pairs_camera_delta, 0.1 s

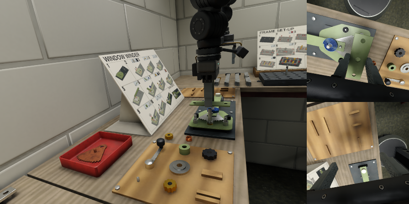R 324 -193 830, 10 95 29, 90 3 -43, 100. L 168 -5 516, 11 95 29, -41 31 -86, 37. Base. Camera 1126, -11 -95 -29

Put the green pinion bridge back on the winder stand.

R: position x=+0 y=+0 z=+0 | L: position x=+0 y=+6 z=+2 rotation rx=+0.3 ry=+0.0 rz=+0.0 grip=-37 | base forward=+0 left=+0 turn_left=+0.0
